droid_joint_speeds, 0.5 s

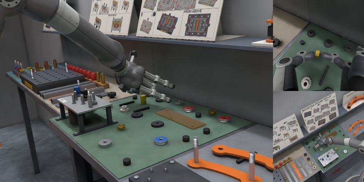R joints 26 27 22 101 12 12 57, 790 -52 54, 71 9 -70, 13 -99 0, 21, tips 0 -23 158, 30 122 159, 0 21 160, -30 125 157. Torso joints 593. Base. Camera -133 -751 388, 76 60 -27, 60 -80 -9

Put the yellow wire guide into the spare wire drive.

[-0.46, 0.04, -0.47, -0.05, -0.01, -0.09, 0.36, 0.86, 0.000, 0.000, 0.000, 0.000, 0.000, 0.000, 0.000, 0.000, 0.000, 0.000, 0.000, 0.000, 0.000, 0.000, 0.000, 0.000]
